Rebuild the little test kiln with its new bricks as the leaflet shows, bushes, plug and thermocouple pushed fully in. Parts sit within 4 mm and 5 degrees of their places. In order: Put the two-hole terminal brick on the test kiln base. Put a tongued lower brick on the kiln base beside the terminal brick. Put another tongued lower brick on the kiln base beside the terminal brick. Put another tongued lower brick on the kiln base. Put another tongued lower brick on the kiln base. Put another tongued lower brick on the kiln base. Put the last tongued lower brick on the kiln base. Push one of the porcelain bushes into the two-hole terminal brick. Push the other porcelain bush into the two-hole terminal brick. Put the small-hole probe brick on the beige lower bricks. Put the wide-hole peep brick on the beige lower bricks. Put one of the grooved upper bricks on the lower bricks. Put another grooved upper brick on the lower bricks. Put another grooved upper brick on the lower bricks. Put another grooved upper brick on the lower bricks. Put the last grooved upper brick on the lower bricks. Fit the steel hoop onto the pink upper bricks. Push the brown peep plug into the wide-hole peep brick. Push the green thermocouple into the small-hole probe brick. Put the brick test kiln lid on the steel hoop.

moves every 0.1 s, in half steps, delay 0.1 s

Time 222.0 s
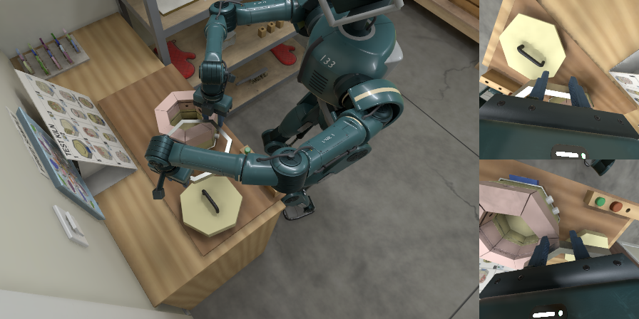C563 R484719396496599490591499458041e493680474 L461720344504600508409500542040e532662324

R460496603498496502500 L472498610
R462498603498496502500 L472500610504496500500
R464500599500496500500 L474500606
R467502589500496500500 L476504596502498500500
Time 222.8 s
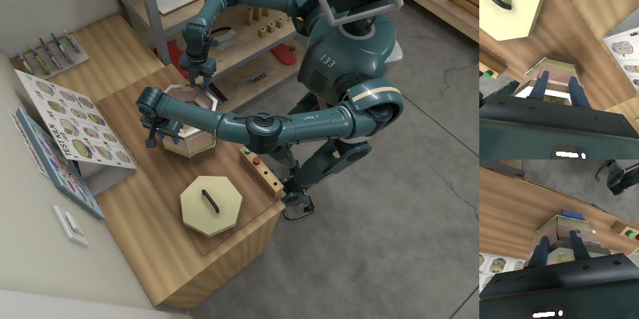C563 R471722432497599490593500462041e497682507 L451723379505600508407501537040e519665350

R500498498
hold
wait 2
R500500496 L502502506
R500504496498500502500 L502506506
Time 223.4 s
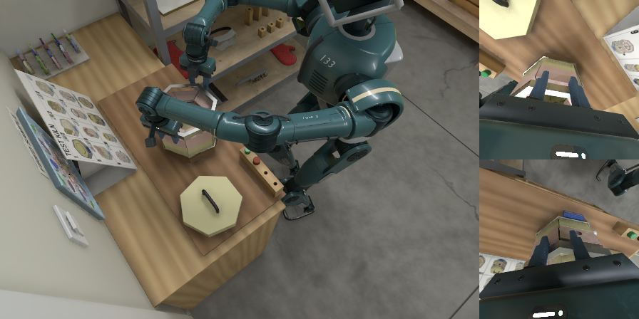C563 R471722433496599491593500462041e497682508 L450723380504600509407501538040e519666351

R500506496 L502508506
R500506498 L500508508504500502500
R498506498 L500508508
R500506496 L502508506
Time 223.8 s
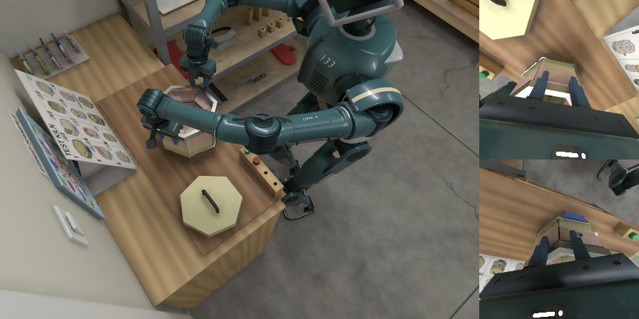C563 R471724433496599490592500462041e497683508 L450725380503599510407500537040e519666350

R500508496 L502510506
R500512496 L502512506
R500514496 L502514506
R500512496 L502514506
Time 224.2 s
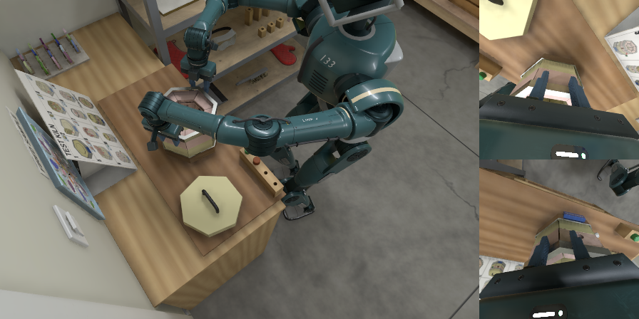C563 R471727433496599491592500462041e497684508 L450727380503599510407499537040e519668349

R500510498 L502512506
R498512498 L502512508
R498510498 L502512506
R500506496 L500510506
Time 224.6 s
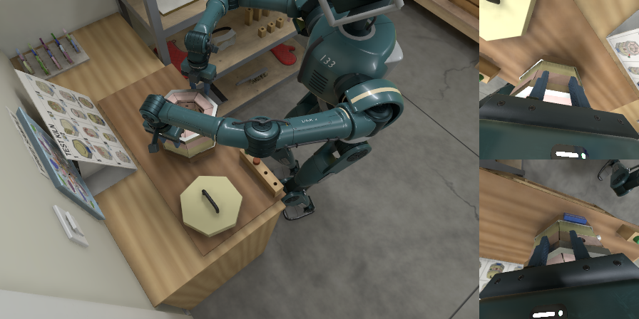C563 R471730433496599491593500462041e497686508 L450730380503599510407499537040e519669349

R500502496
hold
hold
R502500502 L500502502
R504500506 L498502496
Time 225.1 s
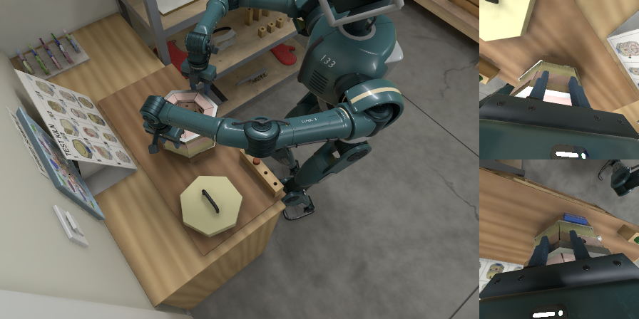C563 R471730433496599490592500462041e498686508 L450731380503599510407499537040e519670349

R504500510 L496500492
R504498512 L496496490
R504486510 L498484492
R502470508 L498470494500500500503
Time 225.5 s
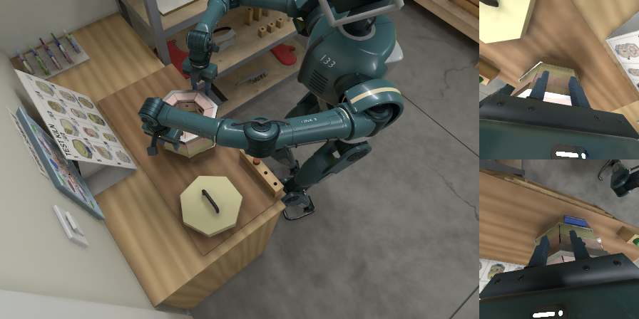C563 R472730435496599490593500462040e498686510 L450731379504599511407499538040e519670350

R502454508 L502454494502500498500
R504448516 L512448494504500498500
R505462538 L534458493510498496500
R509482562 L554474497518496494500
